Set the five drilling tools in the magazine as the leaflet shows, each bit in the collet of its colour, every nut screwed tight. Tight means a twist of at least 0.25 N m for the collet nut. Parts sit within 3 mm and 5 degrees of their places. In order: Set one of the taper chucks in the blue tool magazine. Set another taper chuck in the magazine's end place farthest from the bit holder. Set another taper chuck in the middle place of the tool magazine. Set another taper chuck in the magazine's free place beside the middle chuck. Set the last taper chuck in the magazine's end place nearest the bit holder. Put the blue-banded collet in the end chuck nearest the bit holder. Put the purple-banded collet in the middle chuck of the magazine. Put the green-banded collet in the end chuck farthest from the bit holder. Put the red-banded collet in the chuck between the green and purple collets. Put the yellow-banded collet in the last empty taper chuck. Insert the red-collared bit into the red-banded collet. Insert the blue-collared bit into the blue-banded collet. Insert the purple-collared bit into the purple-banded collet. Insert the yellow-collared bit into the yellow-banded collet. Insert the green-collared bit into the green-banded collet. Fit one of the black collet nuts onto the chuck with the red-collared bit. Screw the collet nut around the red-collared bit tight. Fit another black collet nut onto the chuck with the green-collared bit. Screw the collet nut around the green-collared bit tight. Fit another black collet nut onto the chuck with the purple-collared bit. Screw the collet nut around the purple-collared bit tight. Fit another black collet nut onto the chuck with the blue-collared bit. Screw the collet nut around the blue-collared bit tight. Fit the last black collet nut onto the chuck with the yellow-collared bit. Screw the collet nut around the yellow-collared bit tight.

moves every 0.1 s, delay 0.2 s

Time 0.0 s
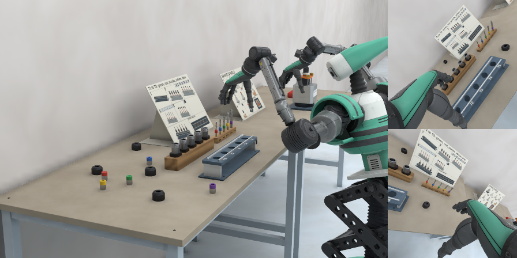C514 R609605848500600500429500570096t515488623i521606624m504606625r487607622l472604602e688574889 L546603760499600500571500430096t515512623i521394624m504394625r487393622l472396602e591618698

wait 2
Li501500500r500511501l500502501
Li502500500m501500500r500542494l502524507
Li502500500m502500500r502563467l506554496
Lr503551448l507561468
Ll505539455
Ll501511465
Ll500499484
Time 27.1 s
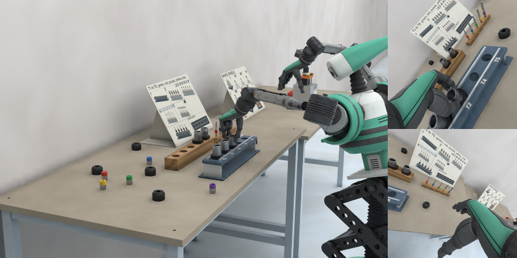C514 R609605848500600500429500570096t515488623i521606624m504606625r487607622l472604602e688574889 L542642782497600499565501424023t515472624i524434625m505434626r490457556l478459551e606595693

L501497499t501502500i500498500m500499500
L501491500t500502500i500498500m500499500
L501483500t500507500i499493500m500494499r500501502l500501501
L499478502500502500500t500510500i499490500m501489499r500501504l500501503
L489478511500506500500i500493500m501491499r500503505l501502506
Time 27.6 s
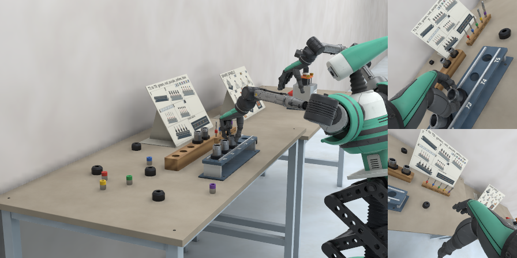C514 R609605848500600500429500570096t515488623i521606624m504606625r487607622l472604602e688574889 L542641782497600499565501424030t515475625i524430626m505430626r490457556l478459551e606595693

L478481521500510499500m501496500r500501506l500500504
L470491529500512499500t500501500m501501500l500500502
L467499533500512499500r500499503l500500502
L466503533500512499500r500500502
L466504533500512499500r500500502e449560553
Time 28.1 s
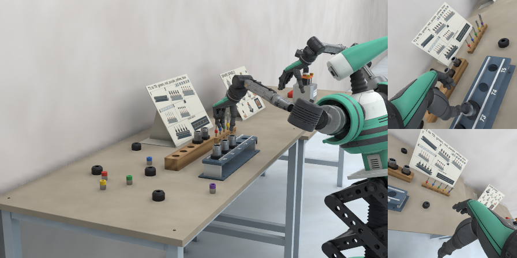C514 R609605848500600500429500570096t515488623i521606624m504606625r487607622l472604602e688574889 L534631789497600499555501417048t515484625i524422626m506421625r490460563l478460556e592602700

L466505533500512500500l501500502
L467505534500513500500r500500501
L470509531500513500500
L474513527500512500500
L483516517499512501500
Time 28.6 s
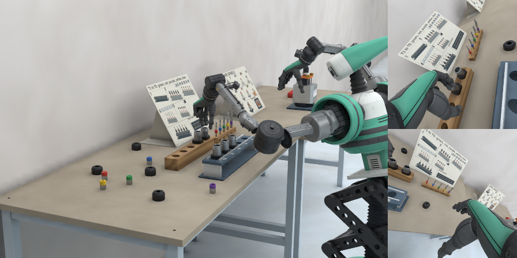C514 R609605848500600500429500570096t515488623i521606624m504606625r487607622l472604602e688573889 L518632805500600500537500407047t515484625i524422626m506422625r490460566l479460559e567628728

L491515508499511501500
L496508502500507501500
L499502500
hold
hold
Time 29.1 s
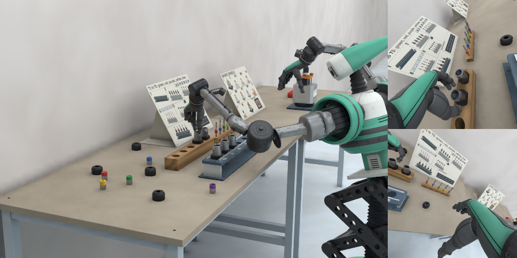C514 R609605848500600500429500570096t515488623i521606624m504606625r487607622l472604602e688573889 L508640816501600499515499401047t515484625i524422626m506422625r490460566l479460559e563631743

hold
hold
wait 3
L500506502t500495500i500506500m500505500
L500513504
L500514504t500495500i500506500m500505500
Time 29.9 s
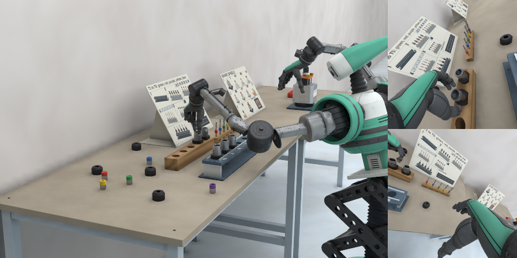C514 R609605848500600500429500570096t515488623i521606624m504606625r487607622l472604602e688573889 L508640816500600500515500401047t515484625i524422626m506422625r490460566l479460559e563631742

L500510502t500495500i500506500m500505500
L500505500t500495500i500506500m500505500
Lt500495500i500507500m500505500
Lt500495500i500507500m500505500
Lt500498500i499502500m500505500
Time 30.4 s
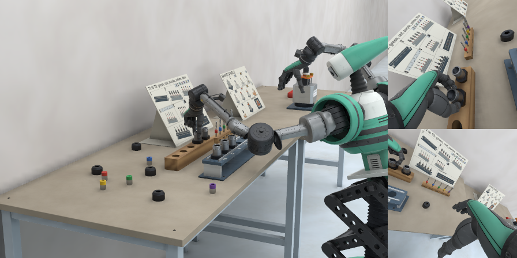C514 R609605848500600500429500570096t515488623i521606624m504606625r487607622l472604602e688573889 L508645817500600500515500401031t515477625i524431626m506430625r490460566l479460559e564633742

Lt501493498i499505498m500503498
Lt502481494i498510496m499507496r500500497l500500498
Lt503471490i498515495m499512495
Lt503470489i498516495m499513495r500500497l501500497
Li498517495m500513495r500500497
Lr500500497l501499498e500491493
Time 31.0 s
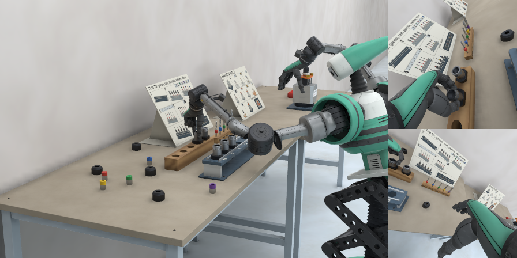C514 R609605848500600500429500570096t515488623i521606624m504606625r487607622l472604602e688573889 L508646817501600500515500401024t515473624i524434625m506434625r490460564l479460557e564633742

Lr500500497l500500498e500484489
Lr500500497l500500498e501482488
Le501483490
Lr500499497l500499498e501484492
L500499499e502485492
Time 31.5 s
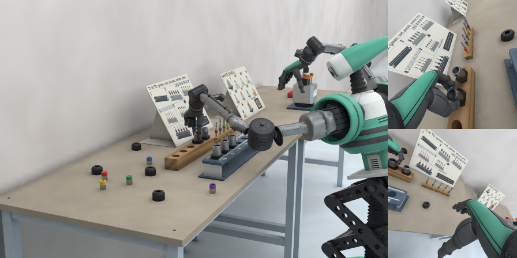C514 R609605848500600500429500570096t515488623i521606624m504606625r487607622l472604602e688573889 L508646817500600500515500401023t515473624i525435626m506434625r490460560l479460554e564627738

Le502485493
Lr500499499l500499498e502486494
Le502487495
Le502487496
Lr499499499e502487497
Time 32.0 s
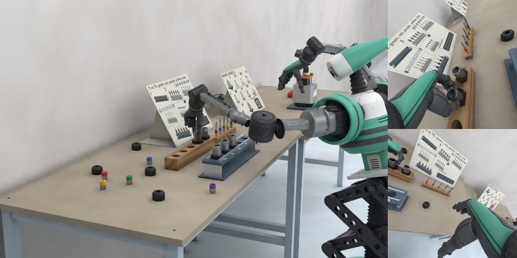C514 R609605848500600500429500570096t515488623i521606624m504606625r487607622l472604602e688574889 L508646817500600500515499401023t515472624i525435626m506434625r490459557l478459551e564619735

L500499500501500501500e502487496
Le502487496
L500499500500500500500e502487498
Le502487499
Le501487500
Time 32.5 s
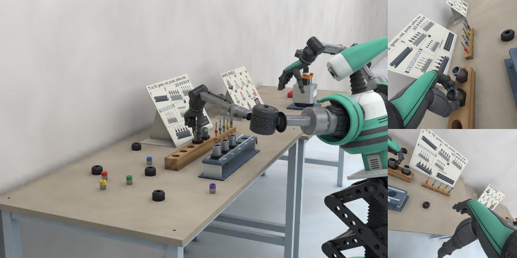C514 R609605848500600500429500570096t515488623i521606624m504606625r487607622l472604602e688574889 L508646817500600500515500401023t515472624i526435626m506434625r490458556l478458551e565612733

Re499500500 Le502487500
Re498501500 Le502486500
Li496517494r500499500
hold
hold
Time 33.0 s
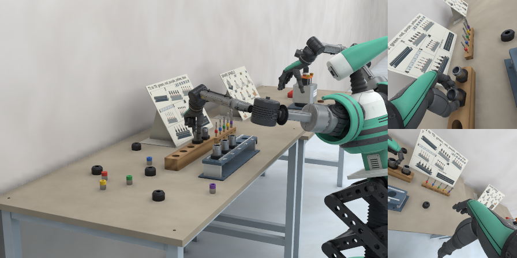C514 R609605848500600500429500570096t515488623i521606624m504606625r487607622l472604602e688574889 L508646817500600500515500401023t514472624i526435626m506434625r490458556l478458551e566605733

L500491500
L500481500e501492503
L500468500e501487505
L504461499500500500500
L517461494
L532469488500500499500
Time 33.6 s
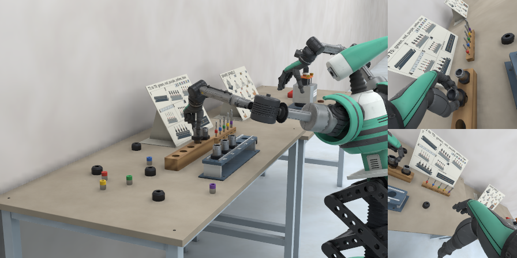C514 R609605848500600500429500570096t515488623i521606624m504606625r487607622l472604602e688574889 L507639817500600500515500401023t514472624i525435626m506434625r490457556l478458551e566602734

L542481482501499499500t505472490
L547490480
L549494479
L550495480
L548496480
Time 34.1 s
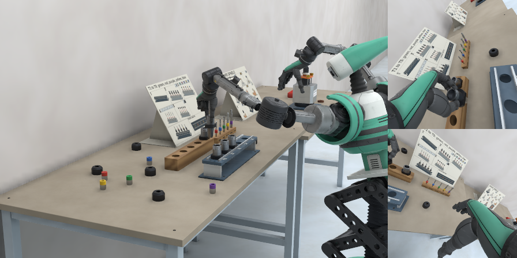C514 R609605848500600500429500570096t515488623i521606624m504606625r487607622l472604602e688574889 L524627810500600501516500401023t514473624i525435626m506434625r490457556l478458551e572605721

L544497481
L533502486
L522507492
L510506496
L503501499
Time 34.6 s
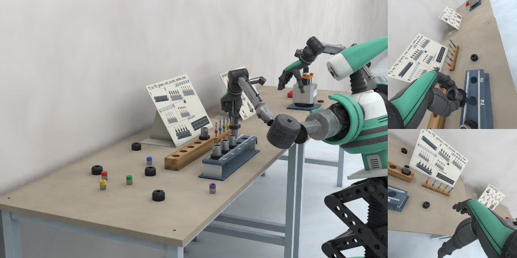C514 R609605848500600500429500570096t515488623i521606624m504606625r487607622l472604602e688574889 L547627799500600500516501401023t515473624i525435626m506434625r490457556l478458551e580618708

hold
hold
hold
hold
L501498500
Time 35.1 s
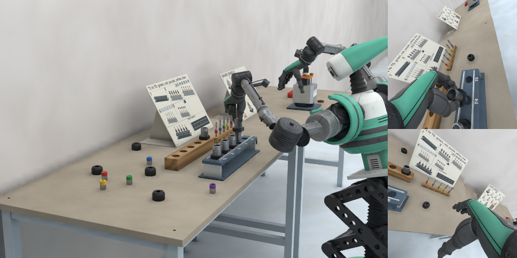C514 R609605848500600500429500570096t515488623i521606624m504606625r487607622l472604602e688574889 L549629798500600500516500401023t515473624i525435626m506434625r490457556l478458551e581620707

L502498500
hold
Lt505472489i496518493
hold
hold
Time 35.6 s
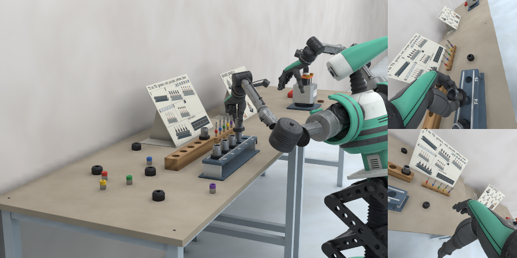C514 R609605848500600500429500570096t515488623i521606624m504606625r487607622l472604602e688574889 L549629798501600500516500401023t515473624i525435626m506434625r490457556l478458551e581620707

L500505500501496500500
L500513500501493500500
L501521500501495500500
L501524500
L501520500
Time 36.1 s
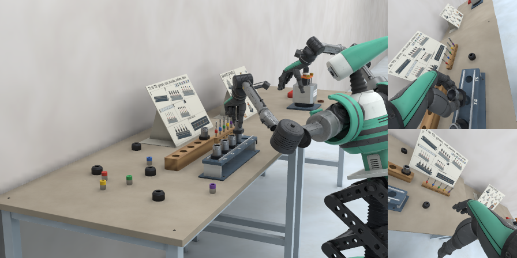C514 R609605848500600500429500570096t515488623i521606624m504606625r487607622l472604602e688574889 L549632799501600501521501402023t515473624i524435626m506435625r490457556l478458551e582622705

L501512500500500500500
L501507499
L501504499
hold
hold
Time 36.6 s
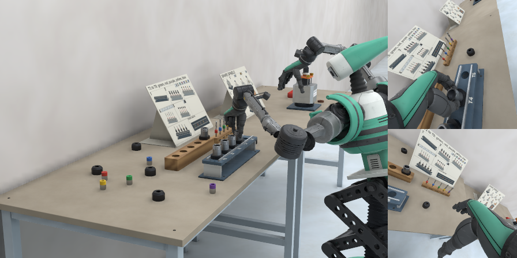C514 R609605848500600500429500570096t515488623i521606624m504606625r487607622l472604602e688574889 L549641799501600502523501403023t515473624i524435626m506435625r490457556l478458551e585625703

L500498500
hold
hold
hold
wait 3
Lt503472490m500512496
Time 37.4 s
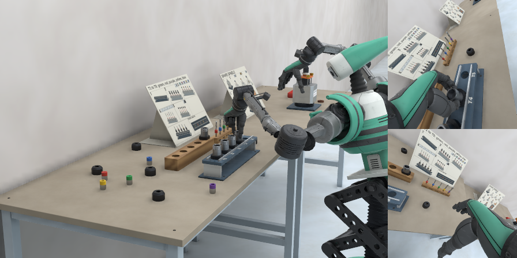C514 R609605848500600500429500570096t515488623i521606624m504606625r487607622l472604602e688574889 L549642799501600501522501403023t515472624i524434626m506434625r490457556l478458551e585625703

Lt503474491i497518494m500511496
L501500500t501487497i498509498m500505498
L501502499t501500500i500499500m500500499
L500502499500499500500t500501500m500499500
Lt501501500i500499500m500499500
L500498500t500502500i500499500m500498500
L501493500t500503500i500497500m500497500
L501485500500501500500t500509500i500491499m500490500r500500503l500501501
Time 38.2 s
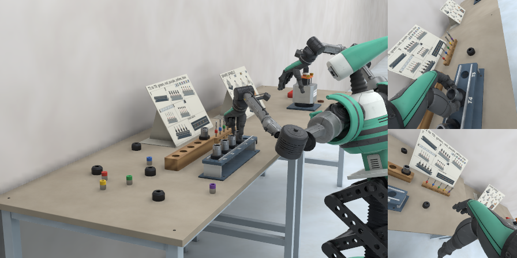C514 R609605848500600500429500570096t515488623i521606624m504606625r487607622l472604602e688574889 L549642799501600502523501403028t515475624i524432626m506432625r490457556l478458551e585625703

L500479500t500509500i500491499r500502506l501502505
L493477506500501500500r500501504l500502504
L483479517499503500500r500502506l501501506
L473486526499505500500
L468495531500505500500l501500504
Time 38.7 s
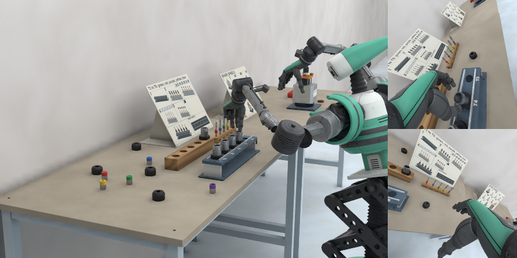C514 R609605848500600500429500570096t515488623i521606624m504606625r487607622l472604602e688574889 L547633801501600502522501402047t515484624i524422625m506422625r490458561l478460555e582621705

L467501533500504501500r500500502l500500502
L467503533500504501500
L466504533500505501500r500500501
L466504532500505501500
L468507531500504501500
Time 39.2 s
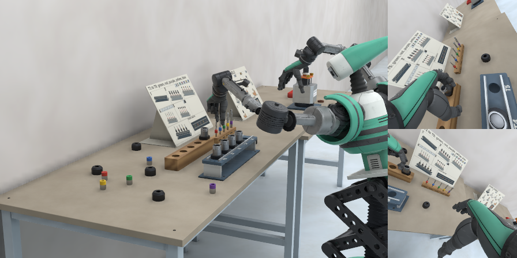C514 R609605848500600500429500570096t515488623i521606624m504606625r487607622l472604602e688574889 L531631818502600500512500401048t515485624i524422625m506422625r490459566l478461559e571608721

L471513528500504502500
L478516520500504502500
L488517511500505501500e495502516
L495512504e499501506
L498505500
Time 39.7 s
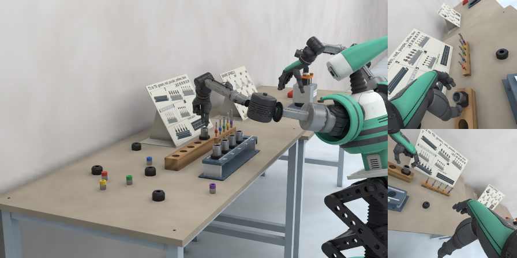C514 R609605848500600500429500570096t515488623i521606624m504606625r487607622l472604602e688574889 L517636832501600499505499400048t515485624i524422625m506422625r490460566l478461559e564603742

hold
hold
L501502500t500499500
L501508500t500495500i499505500m501505500
L501515500501501501500
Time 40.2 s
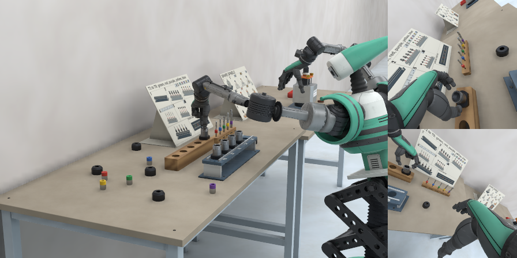C514 R609605848500600500429500570096t515488623i521606624m504606625r487607622l472604602e688574889 L516639833500600499502499400048t515485624i524422625m506422625r490460566l478461559e564603744

L500515500t500496500
L500511499t500496500i500504500m500505500
L501506500i500504500m500505500
Lt500496500m500505500
L500499500t500496500i500504500m500505500
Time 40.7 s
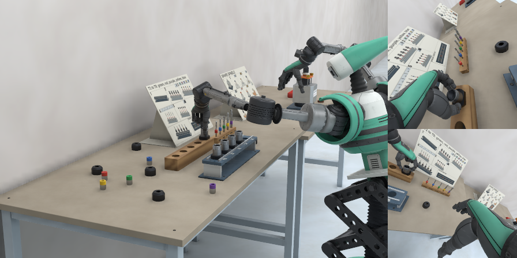C514 R609605848500600500429500570096t515488623i521606624m504606625r487607622l472604602e688574889 L516646833500600500501500400036t515479624i523428625m507429625r490460566l478461559e563606742

Lm500505500
Lt499496500i500504500m500502500
Lt499501500i500504500m500499500
Lt500499500i500499501m500501500
Lt501488497i500503499m499507498r500500499l501500499
Lt502479494i499508497m499511496r500500497l501500497
Lt501483496i499507498m499509497
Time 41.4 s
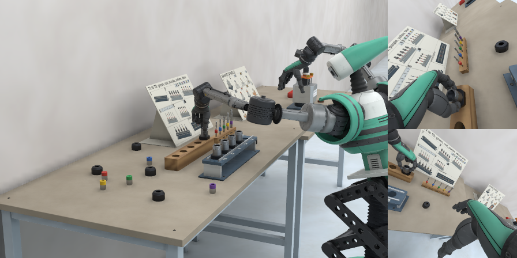C514 R609605848500600500429500570096t515488623i521606624m504606625r487607622l472604602e688574889 L516646833500600500501500400029t515476625i524433626m507432626r490460566l478461559e563606742

Lt501481495i499508498m500510496r500500497
L500499499t501480494i499509498m500511496r500500497l501500498
Ll501500498
Lr500500497l500500498
Ll500500498
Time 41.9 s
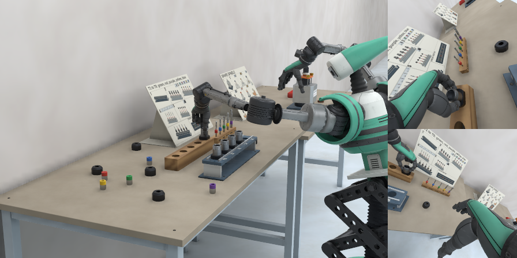C514 R609605848500600500429500570096t515488623i521606624m504606625r487607622l472604602e688574889 L516646833500600500501500400025t515473624i524434625m506434625r490460562l479461556e563606742

Lr500499497l500500498
L500495500
L500487500i498509497r500499498l500499498
L500474500t502480494i498510497r500499498
Re501500500 L501462500t502477492i498511496m499513494e502485506
L510459497t502474491i498512496m499514494r499499499l500499499
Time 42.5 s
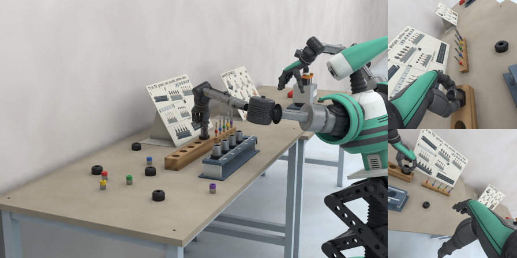C514 R609605848500600500429500570096t515488623i521606624m504606625r487607622l472604602e688574889 L515644833500600500501500400025t516473624i524434625m506434626r490459558l479460552e563606742

L525464492500499500500t502472490i498513496m499515494r499499499
L538475487t502473490
L546487483r500499499l500499500
L550493482500500499500
L551495482
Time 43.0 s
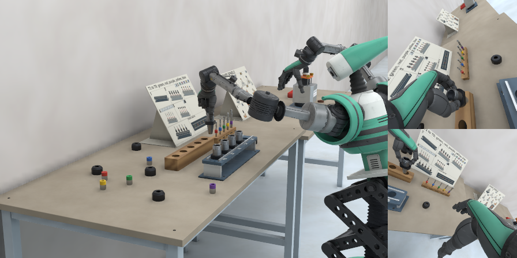C514 R609605848500600500429500570096t515488623i521606624m504606625r487607622l472604602e688574889 L522629830499600500502500400024t516473624i524434625m505434625r490458556l478459551e566601737

L549496482500500499500
L548496483
L540499486
L528505490500500499500
L515507495
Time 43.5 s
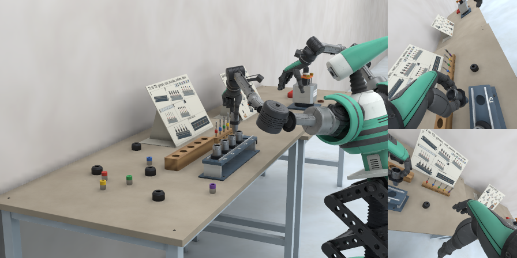C514 R609605848500600500429500570096t515488623i521606624m504606625r487607622l472604602e688574889 L550626819499600500502500400023t516472624i524434625m505434626r490457556l478458551e572608720

L506503498
Lt500474491i498514495m501515493
hold
hold
L500506499502506500500
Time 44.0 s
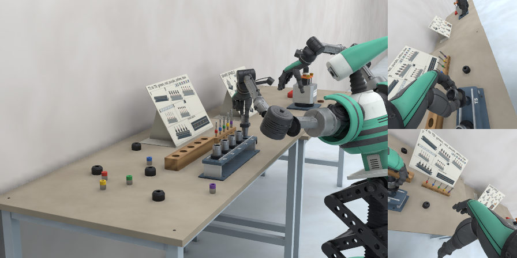C514 R609605848500600500429500570096t515488623i521606624m504606625r487607622l472604602e688574889 L558629816500600500503500400023t516472624i524434625m505434626r490457556l478458551e574611716

L501515498504512501500
L500522498503509501500
L501524499
L501519499500501500500
L501512500
